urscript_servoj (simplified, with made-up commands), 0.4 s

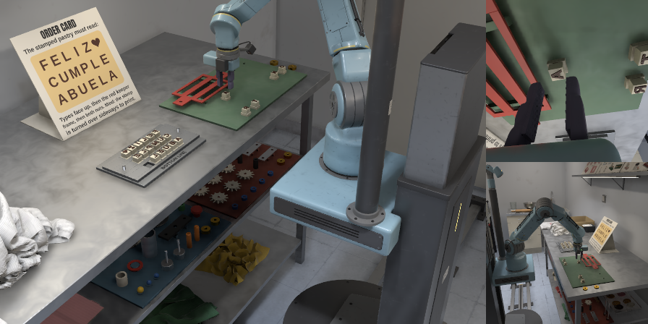R joints 49 41 52 114 -59 55 -76, 506 -97 911, -1 0 -100, -100 0 1, 27. Torso joints 502. Base. Camera -457 1304 1739, 46 -70 -55, -84 -54 -1
servoj([0.8557, 0.7178, 0.9016, 1.9915, -1.0333, 0.9683, -1.3302])
rq_move(159)
set_torso([0.502])
set_base([0.000, 0.000, 0.0000])

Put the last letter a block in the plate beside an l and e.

servoj([0.8288, 0.7401, 0.8665, 2.0069, -1.0653, 0.9280, -1.2878])
